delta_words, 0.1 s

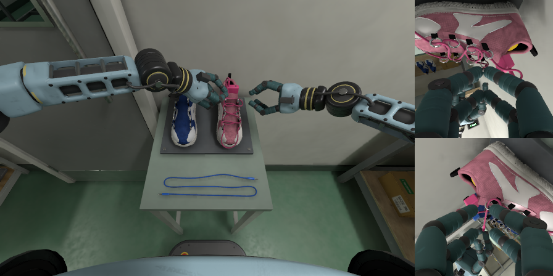R 154 387 420, -77 41 49, 4 79 -61, 14, tips 19 -15 131, 19 15 131, -19 16 131, -19 -15 131. L 37 367 410, 69 63 36, -16 -35 92, 0, tips 19 7 131, 19 -9 131, -19 -6 132, -19 6 132. Base. Head 0 55. Camera 1369, 0 83 56, 100 0 0

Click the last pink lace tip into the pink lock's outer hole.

R left 16 up 7 near 11 tipaway 7 ccw 6 tipleft 7 open 1t500500500i500500500m500500500r500500500 L up 10 tipnear 9 cw 1 tipright 5t500496498i500506498m500506497r500494497 B500500500
